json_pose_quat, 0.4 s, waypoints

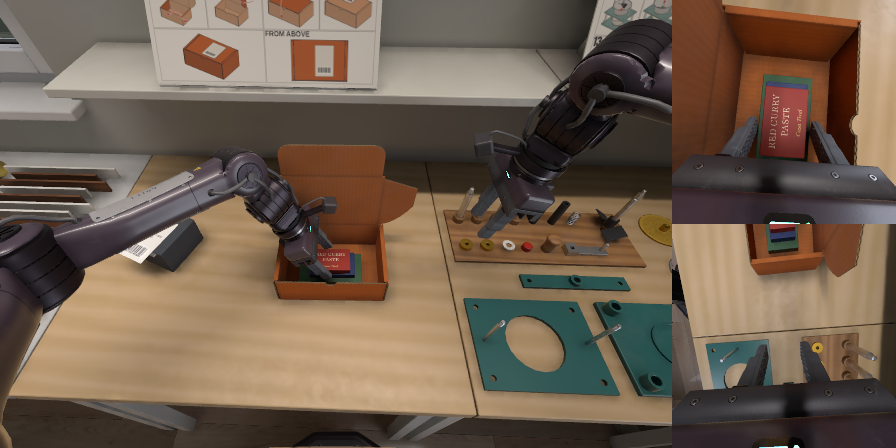R 490 -258 213, 2 21 -98, 100 -2 1, 40. L 513 22 53, -1 -46 -89, -100 1 0, 67. Base. Head 0 51. Camera 133 -1 648, 63 0 -78, 0 -100 0
{"right": {"position": [0.490, -0.258, 0.213], "rotation": [0.068, -0.711, -0.695, -0.079], "gripper": 0.040}, "left": {"position": [0.513, 0.022, 0.053], "rotation": [0.168, 0.685, -0.690, 0.164], "gripper": 0.067}, "base": [0.000, 0.000, 0.000], "head": [0.002, 0.889]}

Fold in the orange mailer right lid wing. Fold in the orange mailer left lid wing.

{"right": {"position": [0.508, -0.230, 0.219], "rotation": [0.050, -0.727, -0.682, -0.063]}, "left": {"position": [0.508, 0.060, 0.145], "rotation": [0.137, 0.702, -0.685, 0.141], "gripper": 0.064}, "head": [0.004, 0.891]}
